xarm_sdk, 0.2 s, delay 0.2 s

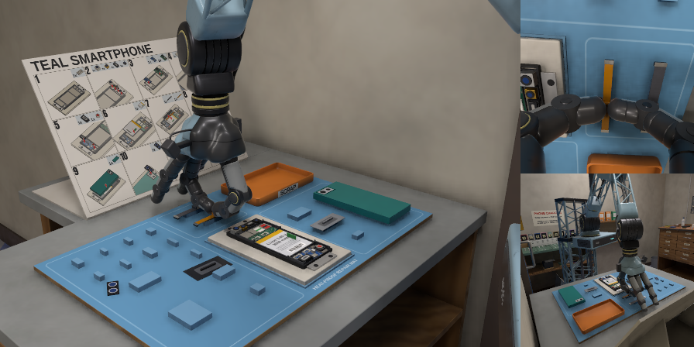R 609 -372 889, 0 1 -100, 93 -36 0, 1, tips 0 -14 158, 30 115 165, 0 10 160, -30 113 167. Camera 226 430 1308, 33 -87 -37, -94 -35 0
arm.set_servo_cartesian([609.4, -372.5, 888.7, -179.9, -0.3, 69.0])
arm.set_gripper_position(4)
arm.move_thumb(0.0, -13.6, 158.1)
arm.move_index(30.3, 114.7, 165.2)
arm.move_middle(0.0, 10.4, 160.4)
arm.move_ring(-30.3, 112.7, 166.6)

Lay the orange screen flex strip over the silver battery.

arm.set_servo_cartesian([583.4, -361.9, 908.1, -179.9, -0.3, 89.3])
arm.set_gripper_position(0)
arm.move_thumb(0.0, -12.1, 157.3)
arm.move_index(30.3, 110.1, 167.6)
arm.move_middle(0.0, 6.5, 158.5)
arm.move_ring(-30.3, 111.0, 167.2)
